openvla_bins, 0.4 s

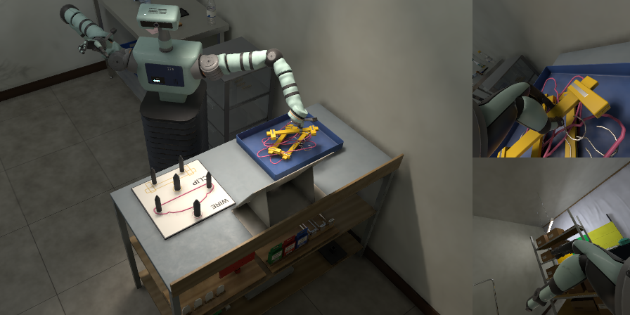R -569 -423 1772, 48 66 -58, -73 -7 -68, 81, tips 13 -10 103, 18 89 104, 3 90 105. L 323 -140 2205, 17 74 66, 4 66 -75, 8, tips 13 -25 104, 13 -54 105, 5 -37 56. Base. Camera 2349, 2 -72 -69

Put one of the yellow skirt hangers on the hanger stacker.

128 128 128 128 128 128 255 128 128 128 128 128 128 128 128 128 129 121 121 128 128 128 0 128 128 128 128 128 128 128 127 127 128 128 128
